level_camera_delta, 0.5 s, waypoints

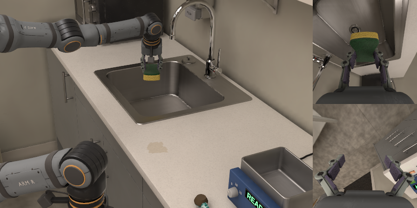R -124 698 670, 0 100 0, 35 0 94, 106. L -16 744 1724, -1 93 37, -100 0 0, 45. Camera 1772, 0 46 89, 100 0 0

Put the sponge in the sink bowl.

R500552500500500500500 L500553500500500500498
